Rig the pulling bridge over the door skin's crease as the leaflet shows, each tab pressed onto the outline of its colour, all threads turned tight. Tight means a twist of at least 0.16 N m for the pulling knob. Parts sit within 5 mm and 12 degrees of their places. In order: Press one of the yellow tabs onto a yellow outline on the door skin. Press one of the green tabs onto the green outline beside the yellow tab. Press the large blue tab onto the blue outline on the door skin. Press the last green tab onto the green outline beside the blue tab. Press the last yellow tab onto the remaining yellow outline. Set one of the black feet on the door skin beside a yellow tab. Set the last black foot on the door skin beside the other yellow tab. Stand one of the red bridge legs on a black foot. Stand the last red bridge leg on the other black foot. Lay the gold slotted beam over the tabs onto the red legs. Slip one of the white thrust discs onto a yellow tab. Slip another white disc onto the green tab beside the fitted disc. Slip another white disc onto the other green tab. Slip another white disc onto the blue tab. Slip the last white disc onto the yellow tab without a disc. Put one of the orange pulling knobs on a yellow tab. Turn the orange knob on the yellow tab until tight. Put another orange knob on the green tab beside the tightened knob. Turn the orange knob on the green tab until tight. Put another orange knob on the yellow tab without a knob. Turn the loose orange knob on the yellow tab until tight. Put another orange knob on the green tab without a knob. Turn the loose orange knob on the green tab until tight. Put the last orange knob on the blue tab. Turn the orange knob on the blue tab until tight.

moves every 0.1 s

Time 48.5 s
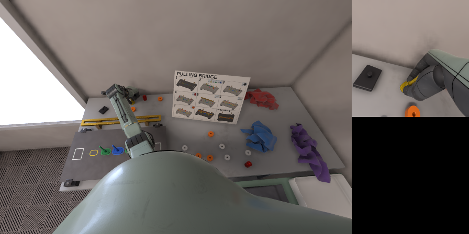C557 R427700415493600503532500595002t519541649i521571650m508553590r487548580e468641308 E490558

Rt501507498i501493498m500500498r500500498
Rt501515495i502487495m500499496r500500496
Rt502519493i503482493
R500499500m500500496r500500496
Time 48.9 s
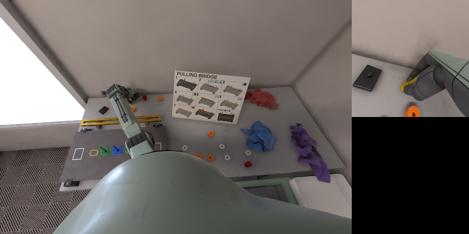C557 R427700415493600502532500595000t519543648i521570650m508552586r487548576e468641308 E490558

R500493500t502518494i503482494m500500496r500500497
R500486500m500500496r500500497
R500476499m500500496r500500497
R500469497500499500500t502515495i502485495m500500496r500501497
